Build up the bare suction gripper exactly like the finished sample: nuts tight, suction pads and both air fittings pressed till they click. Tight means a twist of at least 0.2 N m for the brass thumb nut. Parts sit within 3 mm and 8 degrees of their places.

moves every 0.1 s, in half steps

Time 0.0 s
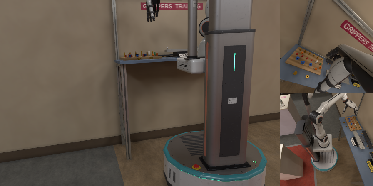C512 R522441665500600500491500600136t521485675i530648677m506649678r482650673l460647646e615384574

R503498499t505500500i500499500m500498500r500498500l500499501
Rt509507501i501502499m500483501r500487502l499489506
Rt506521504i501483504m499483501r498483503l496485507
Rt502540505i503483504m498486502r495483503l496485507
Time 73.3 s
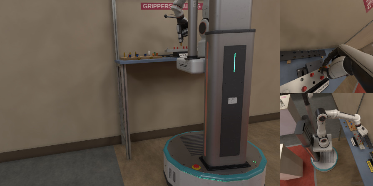C512 R592485707502600503558496582000t529553678i531579676m508557591r486553583l470553578e607384584

R510520498
hold
hold
hold
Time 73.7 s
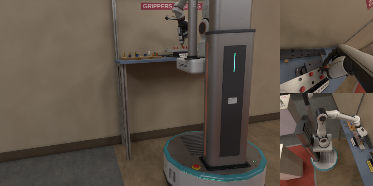C512 R593488707503600504558496581000t529553678i531579676m508557591r486553583l470553578e607384585

hold
hold
R500500500
hold
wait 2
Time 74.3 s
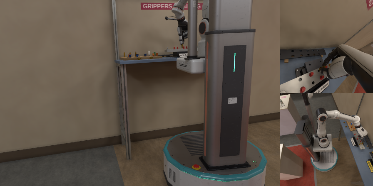C512 R593488708503600504558495581000t529553678i531579676m508557591r486553583l470553578e607384585

R501500498499500502500
R502504501495500504500
R502508501493500505500
R502512501
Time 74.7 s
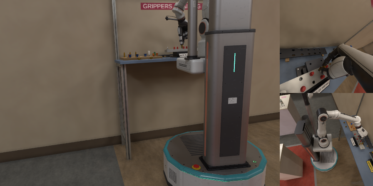C512 R593490708500600500558500581000t529553678i531579676m508557591r486553583l470553578e606384587

R501510498
R501510498
R501508498
R501510498
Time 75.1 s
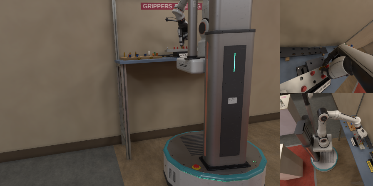C512 R593492708500600500558500582000t529553678i531579676m508557591r486553583l470553578e606384588

R501510498
R501510498
hold
hold
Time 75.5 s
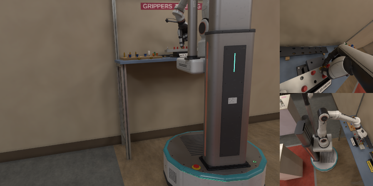C512 R593494708500600500558500582000t529553678i531579676m508557591r486553583l470553578e606384589

Rt500499500i499492497
Rt507486499i499507500
Rt512489498
Rt515491496i498508500
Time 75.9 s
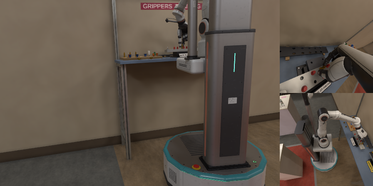C512 R593494708500600500558500582008t538542677i530585676m508557591r486553583l470553578e606384589

Rt501495500i500508500
Rt492500501i501504501
Rt489503502i501501502
Ri500498501
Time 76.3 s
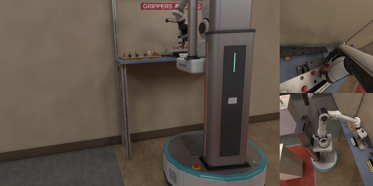C512 R593494708500600500558500582010t533541677i530590678m508557591r486553583l470553578e606384589

Rt497503500i500498501
hold
hold
R503482499
R498464499
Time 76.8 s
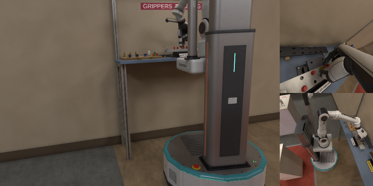C512 R593493708500600500558500582008t531543677i530588678m508557591r486553583l470553578e606384588

R484444500
R463440501
R435456504
R411480505
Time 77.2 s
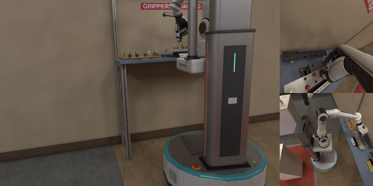C512 R585482708500600501558499581008t531543677i530588678m508557591r486553583l470553578e606384586

R398498505500500500500
R396504504
R398508505500500500500
R398508505
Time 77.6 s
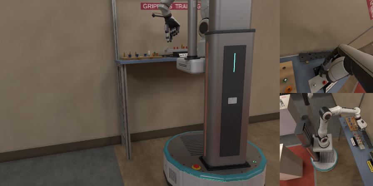C512 R563482708501600501559498581008t531543677i530588678m508557591r486553583l470553578e599385594

R400508505502498501500
R398508505
R398508505
R400508505
